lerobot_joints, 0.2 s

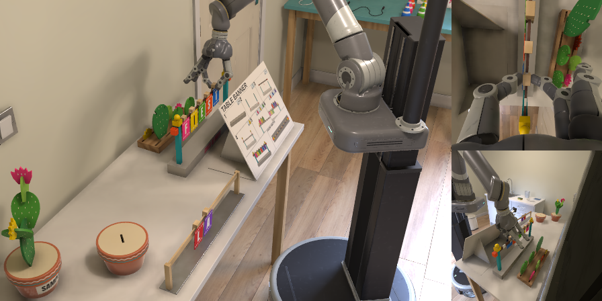R joints 62 38 19 94 -13 62 -35, 491 -374 1021, 14 22 -97, 86 -51 1, 10, tips 0 -18 175, 30 103 173, 0 15 177, -30 98 175. Torso joints 840. Base. Camera 663 1531 2001, -9 -82 -56, -99 11 1
{"j1.pos": 61.7, "j2.pos": 37.7, "j3.pos": 18.8, "j4.pos": 94.3, "j5.pos": -13.0, "j6.pos": 62.3, "j7.pos": -35.1, "grip.pos": 6, "thumb_x.pos": 0.0, "thumb_y.pos": -17.7, "thumb_z.pos": 175.3, "index_x.pos": 30.3, "index_y.pos": 103.3, "index_z.pos": 173.2, "middle_x.pos": 0.0, "middle_y.pos": 15.1, "middle_z.pos": 176.7, "ring_x.pos": -30.3, "ring_y.pos": 98.5, "ring_z.pos": 175.3, "t1.pos": 840.5, "forward.pos": 0.0, "left.pos": 0.0, "turn_left.pos": 0.0}

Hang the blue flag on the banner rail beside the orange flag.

{"j1.pos": 61.6, "j2.pos": 38.2, "j3.pos": 18.7, "j4.pos": 94.4, "j5.pos": -12.9, "j6.pos": 61.5, "j7.pos": -34.9, "grip.pos": 0, "thumb_x.pos": 0.0, "thumb_y.pos": 0.6, "thumb_z.pos": 167.0, "index_x.pos": 30.3, "index_y.pos": 108.9, "index_z.pos": 169.5, "middle_x.pos": 0.0, "middle_y.pos": -10.8, "middle_z.pos": 164.8, "ring_x.pos": -30.3, "ring_y.pos": 98.4, "ring_z.pos": 175.3, "t1.pos": 840.5, "forward.pos": 0.0, "left.pos": 0.0, "turn_left.pos": 0.0}
